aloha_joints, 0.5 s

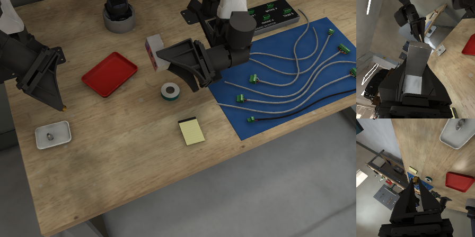R joints -4 -25 126 51 52 -108, 348 -249 956, 41 59 -70, -77 -19 -61, 13. L joints 23 18 130 -60 22 114, 345 -7 1003, -1 -100 2, -37 -1 -93, 40. Camera 777 -190 1540, -44 25 -86, 42 91 4
[0.396, 0.309, 2.270, -1.048, 0.387, 1.986, 0.53, -0.074, -0.429, 2.194, 0.893, 0.907, -1.890, 0.17]

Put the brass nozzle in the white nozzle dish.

[0.396, 0.309, 2.270, -1.048, 0.387, 1.986, 0.40, 0.197, -0.158, 2.121, 1.106, 1.477, -1.829, 0.04]
